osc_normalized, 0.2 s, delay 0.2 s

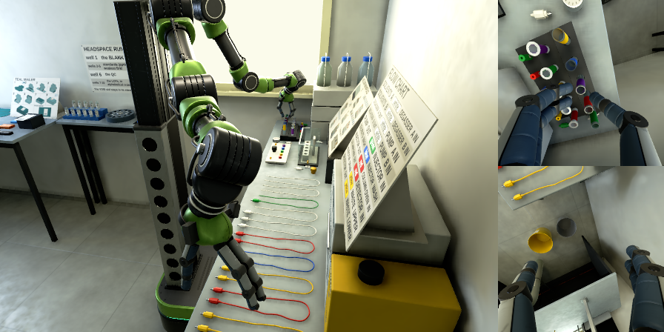R 341 -878 322, 17 -27 -95, 91 -33 26, 126, tips 0 -75 146, 12 74 147, -12 74 147. L 410 595 118, 0 0 -100, -88 48 0, 24, tips 0 21 145, 12 -20 147, -12 -20 146. Base. Camera 458 -1247 757, -13 87 -47, 99 13 -3

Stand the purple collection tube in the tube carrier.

[0.000, 0.000, 0.000, 0.000, 0.000, 0.000, -1.00, 0.000, 0.000, 0.000, 0.000, 0.000, 0.000, 0.000, 0.000, 0.000, 0.001, 0.004, -0.025, 0.000, 0.000, 0.000, 0.61, 0.000, 0.000, 0.000, 0.000, 0.000, 0.000, 0.000, 0.000, 0.000, 0.000, 0.000, 0.000]
